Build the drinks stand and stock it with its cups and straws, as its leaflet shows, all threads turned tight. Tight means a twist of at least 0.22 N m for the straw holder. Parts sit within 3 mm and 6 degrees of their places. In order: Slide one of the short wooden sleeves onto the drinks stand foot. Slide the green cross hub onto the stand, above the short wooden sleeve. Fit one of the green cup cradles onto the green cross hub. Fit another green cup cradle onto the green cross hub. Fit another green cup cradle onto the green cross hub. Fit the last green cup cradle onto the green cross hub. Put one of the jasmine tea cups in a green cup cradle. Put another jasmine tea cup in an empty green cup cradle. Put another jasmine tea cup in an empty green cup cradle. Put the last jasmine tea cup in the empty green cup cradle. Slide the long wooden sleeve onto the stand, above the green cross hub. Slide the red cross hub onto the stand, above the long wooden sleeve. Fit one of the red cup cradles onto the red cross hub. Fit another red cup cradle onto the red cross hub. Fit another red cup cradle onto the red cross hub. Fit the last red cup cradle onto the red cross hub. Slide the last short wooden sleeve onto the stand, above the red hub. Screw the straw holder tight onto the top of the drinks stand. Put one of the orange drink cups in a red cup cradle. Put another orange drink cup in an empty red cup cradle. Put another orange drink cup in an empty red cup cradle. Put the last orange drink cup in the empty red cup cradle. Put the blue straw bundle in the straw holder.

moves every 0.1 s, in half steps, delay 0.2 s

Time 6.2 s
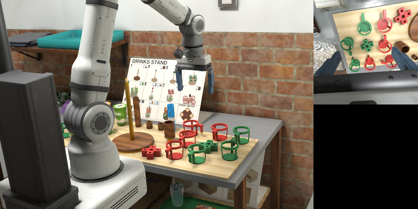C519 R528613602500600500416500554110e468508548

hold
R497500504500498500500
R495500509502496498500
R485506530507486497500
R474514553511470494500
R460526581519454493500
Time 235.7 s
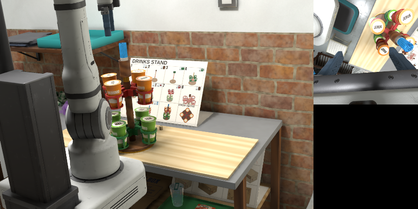C519 R458558614501600501500499600100e446503522

hold
hold
hold
hold
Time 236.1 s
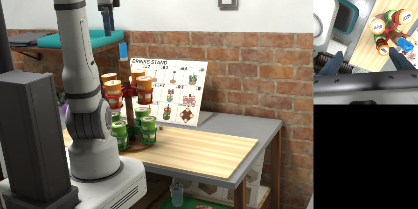C519 R458558614501600501500499600100e446503522

hold
hold
hold
hold
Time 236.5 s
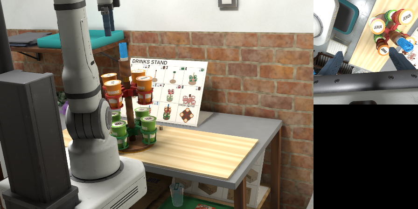C519 R458558614501600501500499600100e446503522

done
